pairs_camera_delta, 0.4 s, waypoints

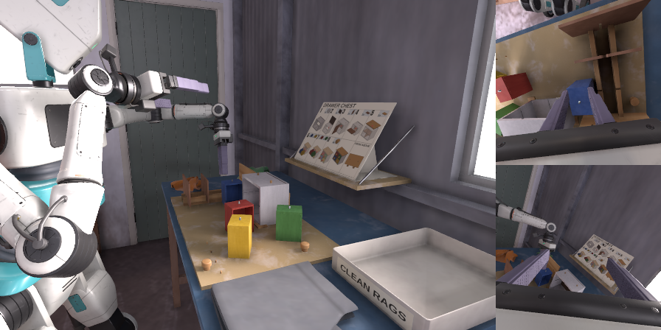R -171 -185 765, 50 -12 85, 84 -17 -52, 128. L -104 28 1204, 5 100 -3, -30 4 95, 42. Base. Camera 448, 0 -98 -22

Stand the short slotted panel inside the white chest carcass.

R: position x=+0 y=+0 z=+0 | L: position x=-11 y=-2 z=+1 rotation rx=-2.8 ry=+28.8 rz=-2.2 | base forward=+0 left=+0 turn_left=+0.0
